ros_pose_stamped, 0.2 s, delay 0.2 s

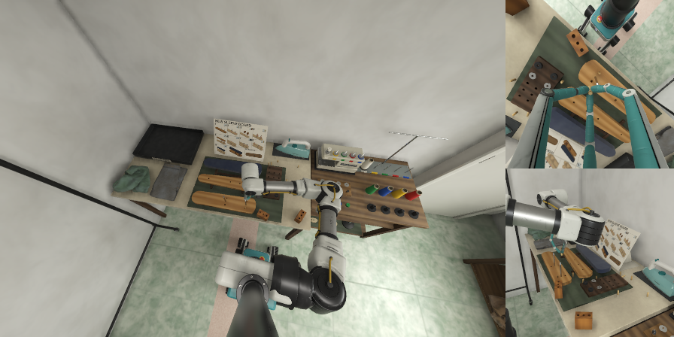R 390 111 1023, -1 1 -100, -23 97 1, 4, tips 0 -8 198, 8 5 199, -8 5 199. Base. Camera 42 10 1993, 48 12 -87, 23 -97 0
pose: {position: {x: 0.3898, y: 0.1109, z: 1.0228}, orientation: {x: 0.116, y: -0.993, z: -0.007, w: 0.003}}
gripper: {position: 0.0044}
thumb: {thumb_x: 0.0000, thumb_y: -0.0076, thumb_z: 0.1984}
index: {index_x: 0.0078, index_y: 0.0045, index_z: 0.1990}
middle: {middle_x: -0.0079, middle_y: 0.0049, middle_z: 0.1990}
base: {forward: 0.0000, left: 0.0000, turn_left: 0.000}

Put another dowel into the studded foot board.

pose: {position: {x: 0.3669, y: 0.2193, z: 1.0450}, orientation: {x: 0.116, y: -0.993, z: -0.017, w: 0.005}}
gripper: {position: 0.0038}
thumb: {thumb_x: 0.0000, thumb_y: 0.0038, thumb_z: 0.1941}
index: {index_x: -0.0094, index_y: -0.0050, index_z: 0.1912}
middle: {middle_x: 0.0083, middle_y: -0.0048, middle_z: 0.1919}
base: {forward: 0.0000, left: 0.0001, turn_left: 0.000}
